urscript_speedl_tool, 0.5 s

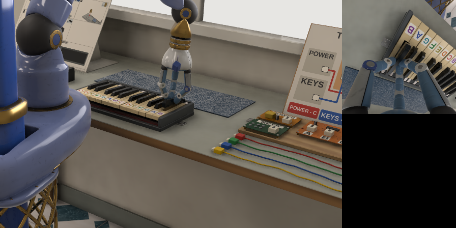R 31 543 1573, -9 99 -4, -84 -5 54, 4, tips 0 -16 146, 5 5 146, -6 5 145. Base. Camera 611, 2 35 94, 100 -5 0

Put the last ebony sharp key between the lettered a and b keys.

speedl(in_tool([-0.001, -0.002, 0.016, -0.01, -0.08, -0.01]), a=5)
rq_move(223)
set_thumb([0.000, 0.000, 0.000])
set_index([0.000, 0.000, 0.000])
set_middle([0.000, 0.000, 0.000])
set_base([0.000, 0.000, 0.000])
